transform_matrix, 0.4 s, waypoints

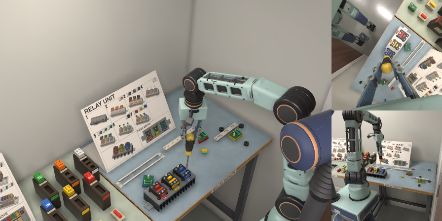R 460 83 276, 2 -3 -100, 56 83 -2, 31. Base. Camera -337 883 1382, 58 -49 -65, -62 -78 4
matrix: -0.827 0.562 0.018 0.460 0.562 0.827 -0.030 0.083 -0.032 -0.015 -0.999 0.276; gripper: 0.031
base: 0.000 0.000 0.000

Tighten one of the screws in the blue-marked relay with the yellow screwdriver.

matrix: -0.881 0.473 0.020 0.461 0.473 0.881 -0.029 0.082 -0.031 -0.016 -0.999 0.268; gripper: 0.022
